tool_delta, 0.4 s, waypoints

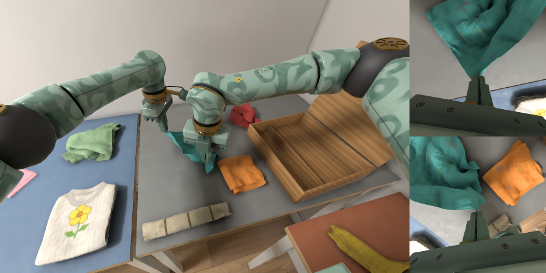R 4 387 290, -1 100 0, 97 1 -23, 2. L -142 387 419, 1 100 0, -24 0 -97, 2. Base. Head -14 46. Camera 503, 0 72 70, 100 0 0

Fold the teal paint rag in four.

R513502467499500467498 L487512467503500501499 B500500500 E501500
